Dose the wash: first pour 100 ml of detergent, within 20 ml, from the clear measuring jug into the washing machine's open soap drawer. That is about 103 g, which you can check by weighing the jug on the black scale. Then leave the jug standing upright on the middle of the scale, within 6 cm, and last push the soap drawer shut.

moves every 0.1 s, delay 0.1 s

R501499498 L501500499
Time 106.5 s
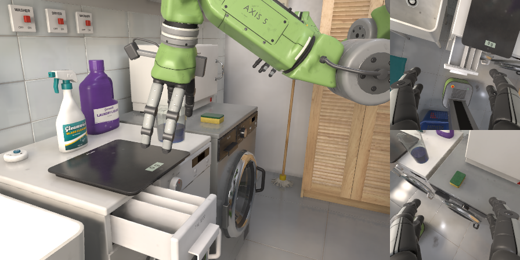C516 R576528584440580496491498600126t518426647i518574647m482574647r482426647e629517523 L491534382486597520522483596126t518574647i518426647m482426647r482574647e569508367

Rt500498499i500503499m500503499r500497499
Rt500490495i500510495m500510495r500490495
Rt500481488i500520489m500520489r500480489
Rt500477483i500524484m500524484r500476484
Rt500481485i500519486m500519486r500481486
Rt500491491i500511491m500511491r500489491
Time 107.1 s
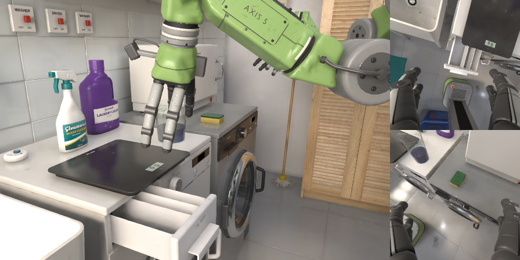C516 R576528584440580495491498600126t518402630i518597633m482597633r482403633e629517523 L491534382486597520522483596126t518574647i518426647m482426647r482574647e569508367

L500499498
hold
hold
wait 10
R501502500501499498500t500504504i500496503m500496503r500504503 L500498497500500501500
R501506502503499495500t500506505i500494504m500494504r500506504 L498496495500499502500
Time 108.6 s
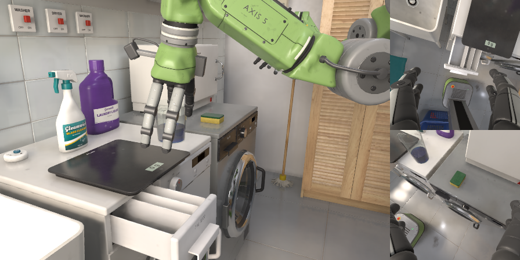C516 R576528584440580496490498600126t518400627i518601629m482601629r482399629e629517523 L491534382486597520522483596126t518574647i518426647m482426647r482574647e568508367

R502513506506498492500 L495493491500498503500
R504519509510497489500t500504504i500495503m500495503r500505503 L492490488499497505500
R506526512514494485500t500502502 L488485484499496507500
R508530515518492481500t500508504i500489506m500489506r500511506 L486482481499496508500
R510532519522490478500t500502501i500499501m500499501r500501501 L484479478498495509500
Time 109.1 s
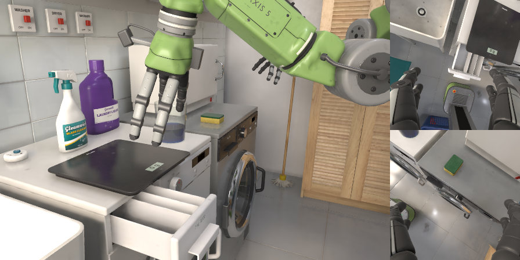C516 R578538590456590506482485597126t518407634i518594634m482594634r482406634e626518521 L486529377477596518518486597126t518574647i518426647m482426647r482574647e568508366

R511530521524488476500t500499499i500501499m500501499r500499499 L482477477498494510500
R511525522526487474500 L482476476498494511500
R511518521526485473500e491511488 L482477476498494511500e488505494
R510510520526484473500 L482477476498494511500
R508502519526483473500 L481477476498494511500
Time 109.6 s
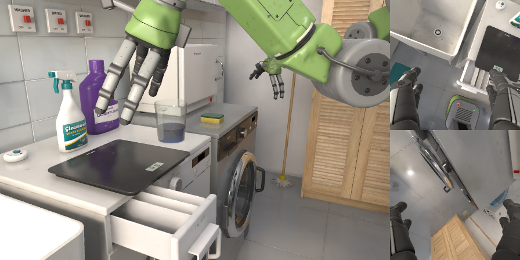C516 R584551602491592539448462577126t518408634i518593634m482593634r482407634e619524514 L476517366459591512511492599126t518574647i518426647m482426647r482574647e563508363

R505495516525482473500 L482477476497494511500
R501487515524481472500 L482476476497494511500
R497481512524480472500 L482476477498494511500
R493476509524480473500 L482477477498494511500
R488472505524480474500 L483478478498495511500
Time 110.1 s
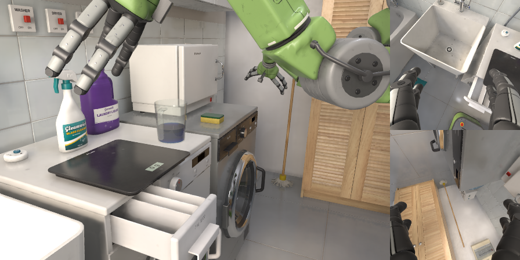C516 R585546611510566575411472537126t518408634i518593634m482593634r482407634e616531504 L466505353442582503501497600126t518574647i518426647m482426647r482574647e557508360

R484468502524480474500 L485480480498495510500
R480464498523480474500 L488483482498496509500
R476463494523480474500 L490486486499496507500
R472462489523480474500 L493490490499497505500
R469463485523481475500 L496493494499498503500
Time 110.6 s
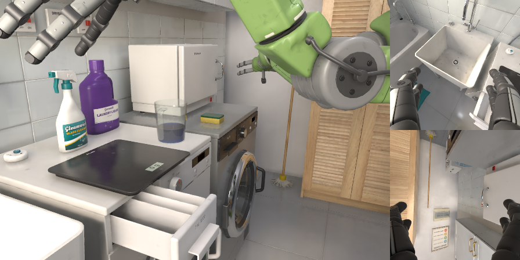C516 R575528612501527596401510498126t518408634i518593634m482593634r482407634e617538494 L458496344431572496494499600126t518574647i518426647m482426647r482574647e553507357

R468464482523482477500
R467466479523482478500 L501498499500500501500
R466469475522482479500
R466471472521483479500
R466473470521484480500
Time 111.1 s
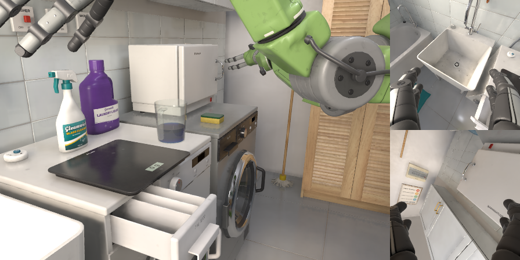C516 R555509600471492595420557481126t518408634i518593634m482593634r482407634e619543485 L457495343430571495493500600126t518574647i518426647m482426647r482574647e553507356

R467475468522485481500
R467479466522485482500
R467481464522485482500
R468484462522486482500
R468487461522486483500
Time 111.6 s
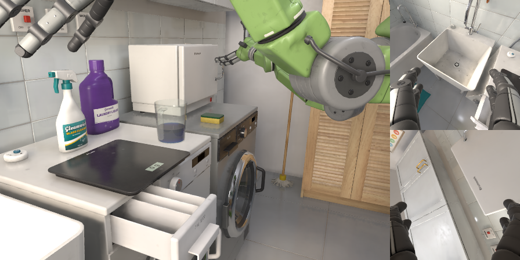C516 R538498583445474579446583490126t518408634i518593634m482593634r482407634e621545482 L457495343430571495493500600126t518574647i518426647m482426647r482574647e553507356

R469491460523486483500
R471493458524484482500
R473499456525481479500
R472501450528477476500e515425490 Le487512498
R465508435534473469500
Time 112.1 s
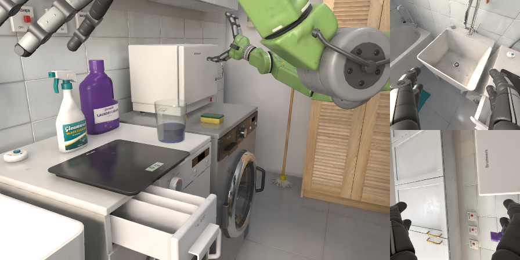C516 R525494567430462561466592518126t518408634i518593634m482593634r482407634e623531476 L458495343430571495493500600126t518574647i518426647m482426647r482574647e554507356

R458509422537472464500
R463514424537474465500
R478522444533481473500e500488499
R487519460532485480500
R489522465532486480500
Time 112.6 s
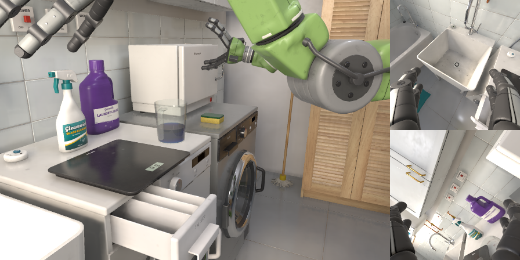C516 R510502537403482516495579561126t518408634i518593634m482593634r482407634e626518473 L457495343430571495493500600126t518574647i518426647m482426647r482574647e552508356

R493524469532487480500e496502503
R498526473532487480500
R502527479531488481500
R505525483529489483500
R507524488525491484500
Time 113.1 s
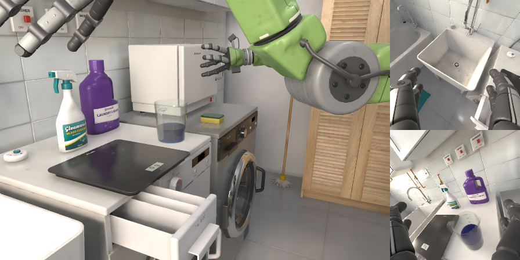C516 R508517522401515493499535594126t518408634i518593634m482593634r482407634e625519474 L457495343430571495493500600126t518574647i518426647m482426647r482574647e551509356

R508521493521492486500
R507518496517494490500
R506514498513496493500
R505509499510497495500e499506500 Le502498501
R504504499507498497500
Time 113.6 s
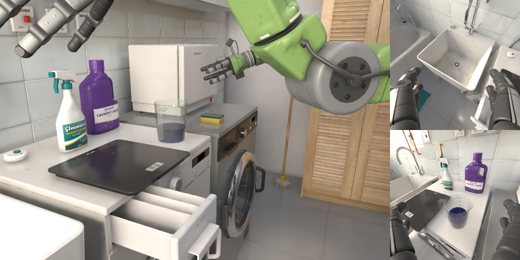C516 R511528519407536491492504600126t518408634i518593634m482593634r482407634e625518473 L457495343430571495493500600126t518574647i518426647m482426647r482574647e551509356

hold
R502499500
hold
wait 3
L502499500
R502498500 L503498500
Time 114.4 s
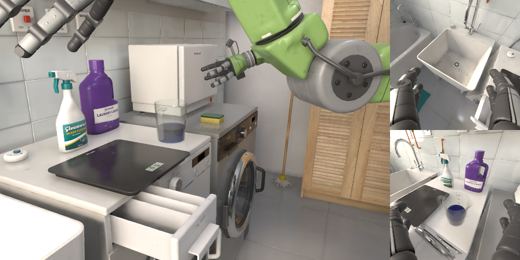C516 R511529519408538491491500600126t518408634i518593634m482593634r482407634e625520473 L457495343430571495493500600126t518574647i518426647m482426647r482574647e552508356

hold
R502499500
hold
hold
R501501500 L501501500
R501506500e500507500 L501506500e499507500
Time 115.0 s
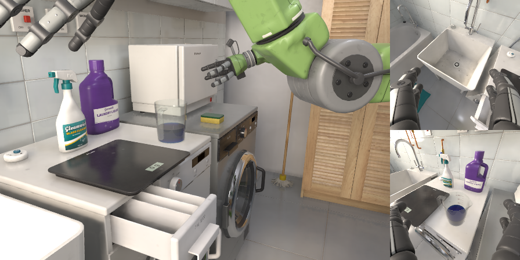C516 R512529519408538491491500600126t518408634i518593634m482593634r482407634e625520473 L458495343430571495493500600126t518574647i518426647m482426647r482574647e552508356

R501514500e500516500 L501514500e499515500
R501522500e500522500 L501522500e500522501
R501526500e500524500 L501526500e502525501
R501526500e500524500 L502526500e501526501
R502524500e500524500 L502523500e500525500
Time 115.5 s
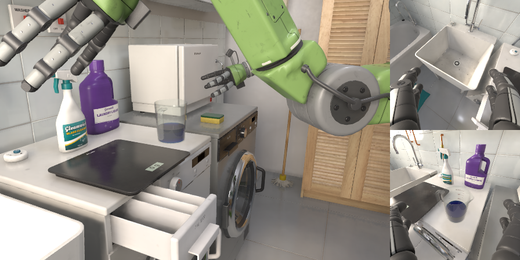C516 R511539519408538491491500600126t518408634i518593634m482593634r482407634e625527473 L457505343430571495493500600126t518574647i518426647m482426647r482574647e552516356

R502522500e500523500 L502521500e499523500
R502522500e500523500 L501521500e499523501
R501522500e499523500 L501522500e499523501
R501522500e499523500 L501522501e499523501
R501520500e499522501 L502520501e499521500
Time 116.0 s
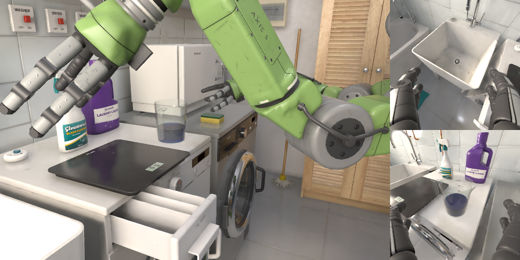C516 R512551519408538491491500600126t518408634i518593634m482593634r482407634e626540473 L458517343430571495493500600126t518574647i518426647m482426647r482574647e552529356

R501515500e499520501 L502514500e497517500
R501507500 L501506500
L501501500
hold
hold
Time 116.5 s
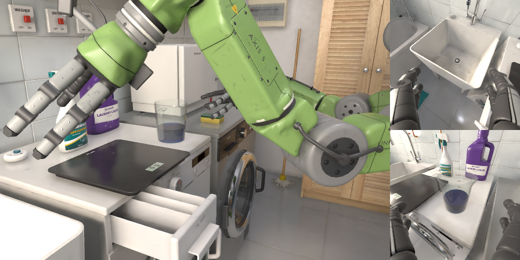C516 R512556519408538491491500600126t518408634i518593634m482593634r482407634e625547473 L457522343430571495493500600126t518574647i518426647m482426647r482574647e552535356

hold
R497501500
R492503500
R485506500
R478509499500501501500
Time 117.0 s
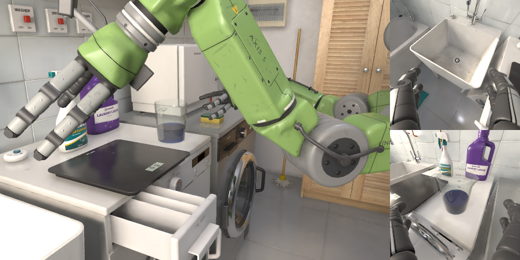C516 R508557519408538491491500600126t518408634i518593634m482593634r482407634e623547474 L458522343430571495493500600126t518574647i518426647m482426647r482574647e552536356

R472511499
R468513499
R467513500500501500500
R468513499t500501501i500497502m500497502r500503502
R471512498t500507506i500492506m500492506r500508506
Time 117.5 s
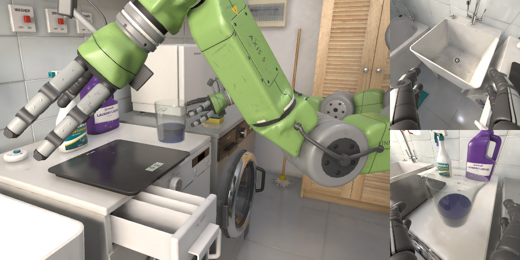C516 R493563518408537492492500600126t518408634i518593634m482593634r482407634e615547477 L457522343430571495493500600126t518574647i518426647m482426647r482574647e552536356

R475510498t500510508i500488508m500488508r500512508
R481507499500501500500t500511508i500487509m500487509r500513509
R487505500t500511507i500489507m500489507r500511507
R492503499t500504502i500492504m500492504r500508504
R496501499t500498499i500498501m500498501r500502501
